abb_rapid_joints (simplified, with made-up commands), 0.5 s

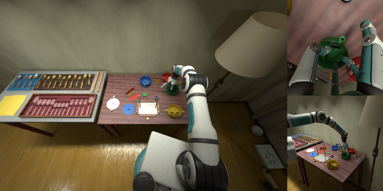R joints -13 75 53 0 52 5, 737 159 82, 0 0 -100, 99 13 0, 41, tips 0 -28 147, 96 -31 141, 17 24 147, -17 24 146, -95 -31 142. Torso joints 775. Base. Camera 10 210 968, 51 17 -84, 32 -95 0
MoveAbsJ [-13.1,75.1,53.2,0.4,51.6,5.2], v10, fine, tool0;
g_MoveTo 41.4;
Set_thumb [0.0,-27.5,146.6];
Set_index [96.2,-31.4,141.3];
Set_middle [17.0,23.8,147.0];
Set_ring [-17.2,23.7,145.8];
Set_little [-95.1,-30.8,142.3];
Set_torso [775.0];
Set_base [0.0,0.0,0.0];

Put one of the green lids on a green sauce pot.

MoveAbsJ [-13.1,75.9,52.7,-0.4,51.2,5.3], v20, fine, tool0;
g_MoveTo 26.7;
Set_thumb [0.0,-21.9,144.4];
Set_index [93.4,-30.1,143.0];
Set_middle [13.9,17.9,144.7];
Set_ring [-15.2,20.2,144.3];
Set_little [-93.6,-31.0,143.1];
